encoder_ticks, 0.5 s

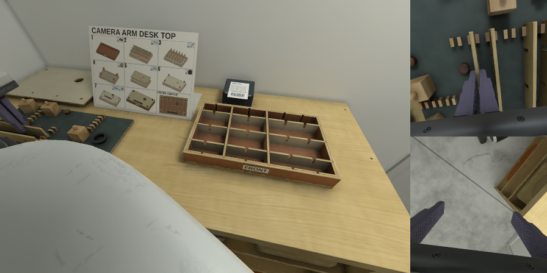R joints 126 82 -106 122 -75 104 -106, 335 -367 161, 0 0 -100, 53 85 0, 128. L joints 82 116 -91 55 97 -85 58, 57 802 48, 0 1 -100, -87 -49 0, 5. Torso joints 348. Base. Head 41 46. Camera 130 54 458, 52 46 -72, 66 -75 0
3477,2982,844,3441,1190,3226,837,128,2977,3371,1015,2678,3156,1080,2710,5,348,0,0,2048,2518,2571

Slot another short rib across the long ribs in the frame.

3477,2982,844,3440,1190,3226,837,128,2932,3411,1181,2798,3122,966,2739,0,347,0,0,2048,2518,2571
